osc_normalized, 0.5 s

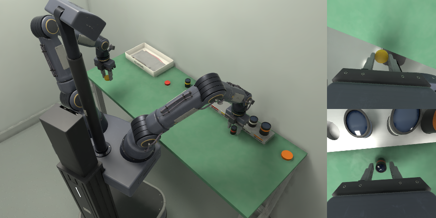R 427 -484 885, 0 0 -100, -30 -95 0, 46. L 349 256 981, 0 1 -100, 0 -100 -1, 38. Base. Camera -549 -680 2002, 59 37 -72, 52 -86 -2

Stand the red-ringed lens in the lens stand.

[-0.001, 0.002, -0.001, 0.000, -0.005, 0.000, 0.89, 0.000, 0.000, 0.000, 0.000, 0.000, 0.000, 0.48, 0.000, 0.000, 0.000]
